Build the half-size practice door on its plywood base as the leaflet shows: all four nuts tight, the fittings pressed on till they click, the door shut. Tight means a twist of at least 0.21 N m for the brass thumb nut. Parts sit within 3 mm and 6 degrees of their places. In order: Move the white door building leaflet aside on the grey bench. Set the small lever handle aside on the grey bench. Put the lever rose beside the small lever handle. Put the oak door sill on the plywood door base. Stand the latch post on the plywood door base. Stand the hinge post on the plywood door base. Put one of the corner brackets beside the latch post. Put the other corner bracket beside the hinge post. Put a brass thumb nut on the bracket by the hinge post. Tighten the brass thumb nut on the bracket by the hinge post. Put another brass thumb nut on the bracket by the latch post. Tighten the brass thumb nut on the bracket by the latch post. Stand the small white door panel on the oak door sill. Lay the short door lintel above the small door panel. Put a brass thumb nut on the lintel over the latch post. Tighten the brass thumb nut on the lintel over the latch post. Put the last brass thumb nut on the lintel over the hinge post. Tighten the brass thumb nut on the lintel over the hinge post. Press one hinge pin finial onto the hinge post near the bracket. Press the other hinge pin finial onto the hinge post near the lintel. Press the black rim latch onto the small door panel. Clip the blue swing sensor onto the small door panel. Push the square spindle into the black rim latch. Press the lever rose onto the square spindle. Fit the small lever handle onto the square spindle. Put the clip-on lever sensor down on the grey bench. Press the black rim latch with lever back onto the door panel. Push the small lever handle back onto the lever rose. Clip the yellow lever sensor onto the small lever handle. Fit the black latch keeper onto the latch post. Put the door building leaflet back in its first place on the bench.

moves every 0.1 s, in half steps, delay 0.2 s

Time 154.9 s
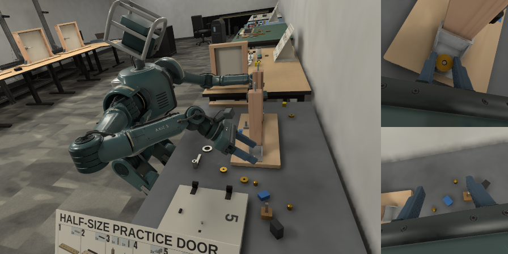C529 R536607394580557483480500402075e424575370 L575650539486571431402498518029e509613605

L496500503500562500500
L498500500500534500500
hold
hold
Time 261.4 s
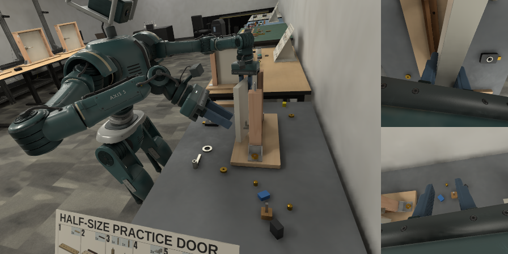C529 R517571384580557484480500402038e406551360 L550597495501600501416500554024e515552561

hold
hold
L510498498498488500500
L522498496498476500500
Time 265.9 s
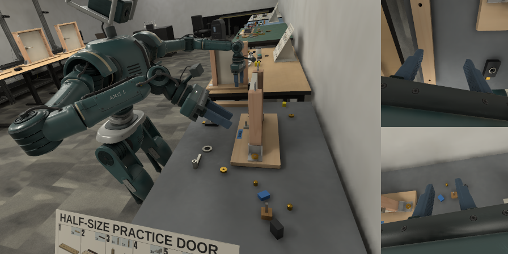C529 R517571384580557484480500402038e406551360 L556620583499600498451498413074e487553608

L481568550502480500500
L486550537502486498500
L492534524502490498500
L496516511
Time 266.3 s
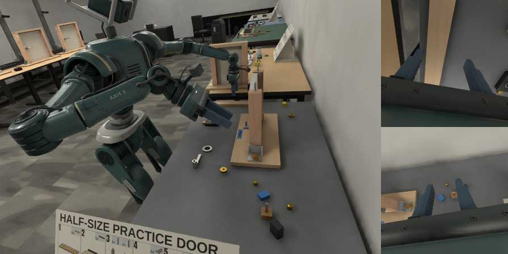C529 R517571384580557484480500402038e406551360 L551637596499600500466499406074e483556610

hold
hold
hold
hold
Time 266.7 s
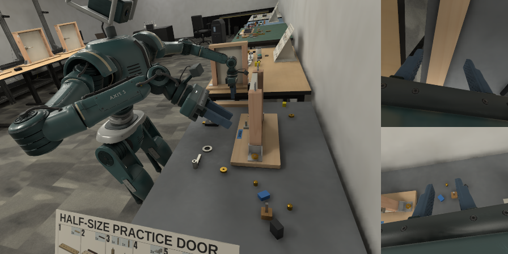C529 R517571384580557484480500402038e406551360 L550641599500600500470500405074e482557611

L500514502
L500528502
L500542502498500502500
L501548504e514516485
L502548502e517516483
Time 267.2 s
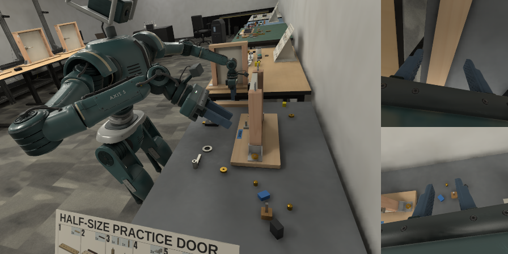C529 R517571384580557484480500402038e406551360 L550645599500600500470500405074e483558610

L502544502
L500538500
L498528500
L500514500
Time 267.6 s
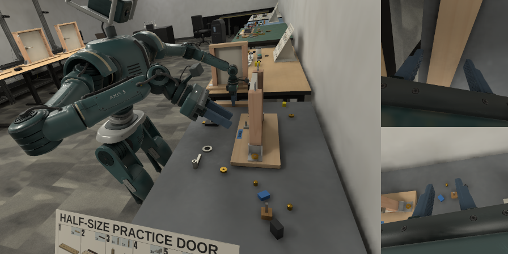C529 R517571384580557484480500402038e406551360 L551655600499600500470499405074e486562606

hold
hold
L500500500500500500460
L500500500500500500460
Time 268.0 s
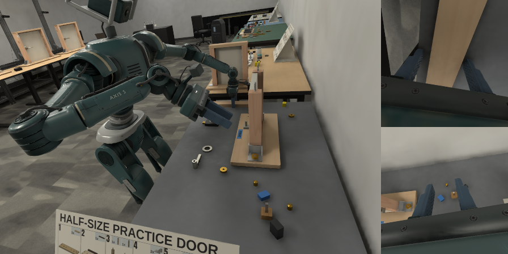C529 R517571384580557484480500402038e406551360 L551658600499600500470499405074e487564605

L500500500500500500460
L498500500500500500460
L498500500500500500460
L500500500500500500490
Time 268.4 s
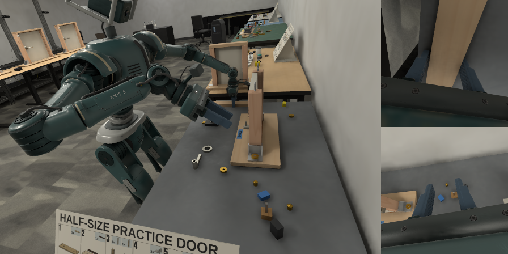C529 R517571384580557484480500402038e406551360 L551658600499600500470499405050e487564605

L500500500500500500490
L500500500500500500490
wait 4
L500482500
L500462500
L500436498
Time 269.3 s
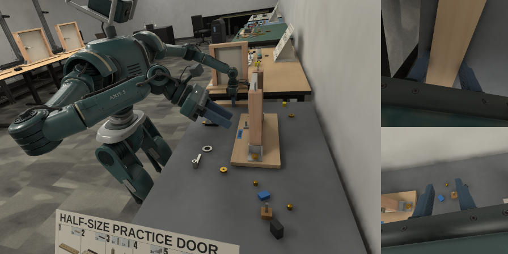C529 R517571384580557484480500402038e406551360 L550658600499600500470500405049e487564605

L493416495
L476406490
L458402481
L447402475
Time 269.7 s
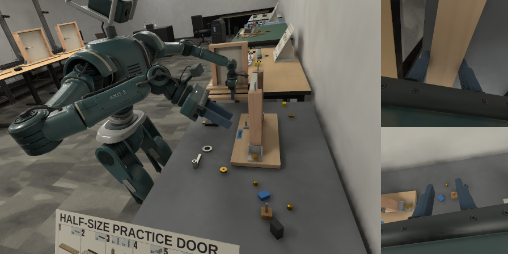C529 R517571384580557484480500402038e406551360 L549643599500600500470500405049e483558610

L442406472
L440408472
L440406472
L440408472
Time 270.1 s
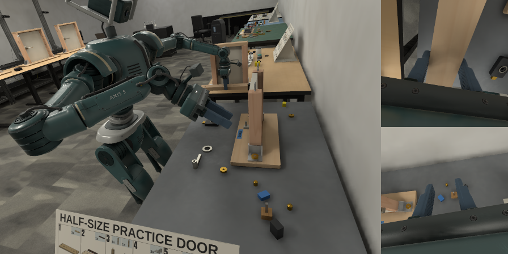C529 R517571384580557484480500402038e406551360 L538623594500600500470500405049e471548618

L440408470
L440408470500502502500e456486514
L440406472e459492509
L440406472
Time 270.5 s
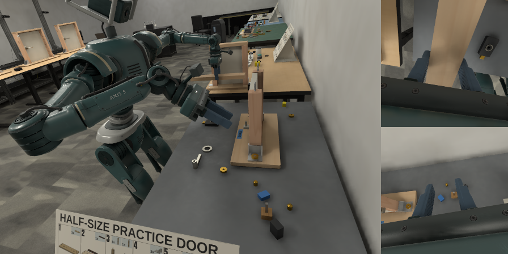C529 R517571384580557484480500402038e406551360 L525603588500600500470500405049e460542622

L440408472
L446418473
L455430478
R500500500 L467446484
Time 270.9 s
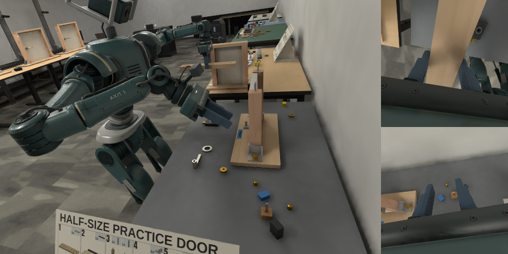C529 R517571384580557484480500402038e406551360 L512583582500600500470500405049e452540624

L477464488
L489482494
hold
hold
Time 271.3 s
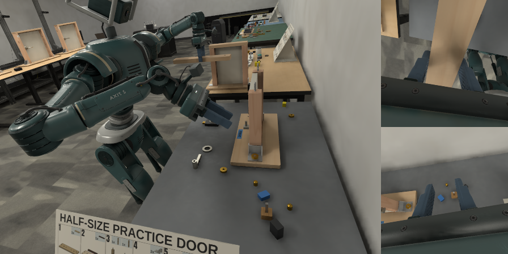C529 R517571384580557484480500402038e406551360 L505573579500600500470500405049e450540624

hold
hold
hold
L500500498
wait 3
R500496500 L500494500
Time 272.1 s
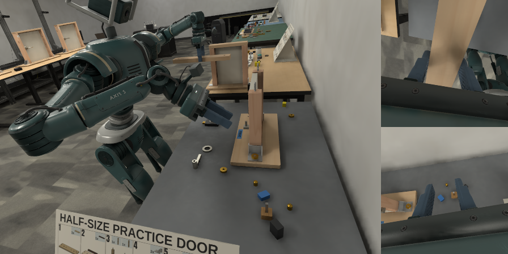C529 R517571384580557484480500402038e406551360 L505573578499600500470500405049e450540624

R500484500e500480500 L500482500e502488500
R500466500e500464500 L502466500e502472500
R500452500e502458500 L500452500e504464499
R498458500e502464500 L500456500e504466501
R500464500e500466500 L500462500e500466500
